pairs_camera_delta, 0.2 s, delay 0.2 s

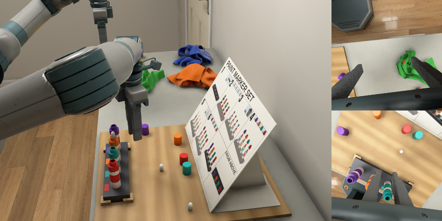R -90 66 1083, 3 86 51, 44 44 -78, 27. L -235 -237 1421, 4 86 50, -16 -49 86, 128. Camera 746, -4 -86 -50

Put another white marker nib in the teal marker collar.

R: position x=+67 y=+60 z=+20 rotation rx=-0.8 ry=-15.0 rz=-9.6 | L: position x=+0 y=+0 z=+0 rotation rx=+0.1 ry=+0.0 rz=+0.0
